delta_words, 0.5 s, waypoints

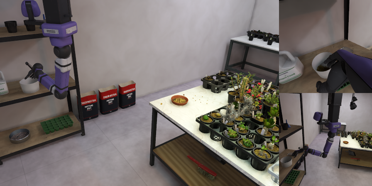R -993 798 1828, -75 66 -3, 3 9 100, 59, tips 15 11 122, 22 84 123, 4 85 123, -13 85 119, -28 87 105. Base. Camera 941, 1 46 89, 100 -2 0

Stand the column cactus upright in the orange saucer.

R right 9 up 29 near 89 tipaway 5 ccw 9 tipleft 1t500500500i500500500m500500500r500500500l500500500 B500500500
